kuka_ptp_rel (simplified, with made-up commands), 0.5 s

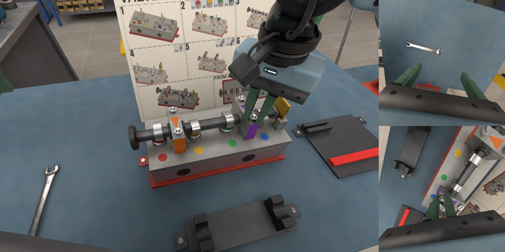R joints 151 26 -103 106 -65 83 103, 452 -78 985, 0 0 -100, 45 89 0, 13. L joints 144 72 -79 125 115 -112 -11, 362 336 1038, -1 1 -100, 94 35 -1, 96. Torso joints 338. Base. Head 8 51. Camera 212 11 1232, 62 8 -78, 13 -99 0

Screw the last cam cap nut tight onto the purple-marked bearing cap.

R: PTP_REL {A1 0.20, A2 -0.17, A3 -0.10, A4 0.09, A5 -0.19, A6 -0.13, A7 1.14}
R: GRIP(50.1)
L: PTP_REL {A1 0.04, A2 0.06, A3 0.02, A4 -0.03, A5 0.02, A6 -0.03, A7 -0.07}
